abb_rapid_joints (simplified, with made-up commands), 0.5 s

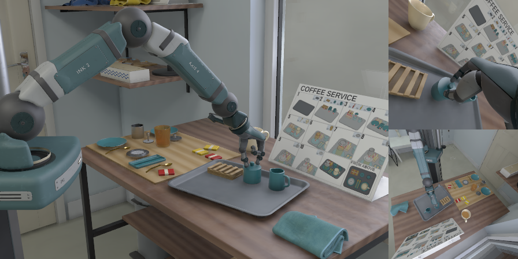R joints -32 51 85 7 1, 623 366 70, -1 0 -100, 86 52 -1, 15, tips 15 27 124, 15 68 125, 7 44 67. Torso joints 623. Base. Camera 508 -963 586, -5 96 -29, 100 4 -2
MoveAbsJ [-31.7,51.2,85.3,7.0,0.7], v10, fine, tool0;
g_MoveTo 14.6;
Set_thumb [15.1,26.7,124.3];
Set_index [15.1,68.4,125.2];
Set_middle [6.8,44.1,66.9];
Set_torso [623.2];
Set_base [0.0,0.0,0.0];

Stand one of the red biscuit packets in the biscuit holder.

MoveAbsJ [-32.9,46.6,92.0,3.2,5.4], v60, fine, tool0;
g_MoveTo 40.3;
Set_thumb [15.1,8.6,124.3];
Set_index [15.3,85.6,125.3];
Set_middle [6.3,44.1,72.9];
Set_base [-0.3,0.0,0.0];
